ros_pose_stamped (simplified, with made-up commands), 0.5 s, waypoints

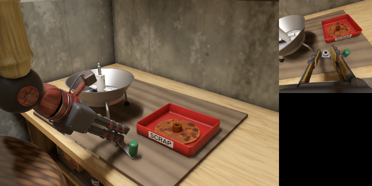R 439 -26 66, 72 -24 -65, -44 -89 -15, 40. Camera -39 -300 405, 84 35 -40, 38 -93 -2
pose: {position: {x: 0.4387, y: -0.0257, z: 0.0656}, orientation: {x: 0.876, y: -0.236, z: 0.419, w: 0.027}}
gripper: {position: 0.0395}

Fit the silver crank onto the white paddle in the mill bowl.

pose: {position: {x: 0.4405, y: -0.0274, z: 0.0618}, orientation: {x: 0.876, y: -0.236, z: 0.420, w: 0.026}}
gripper: {position: 0.0125}
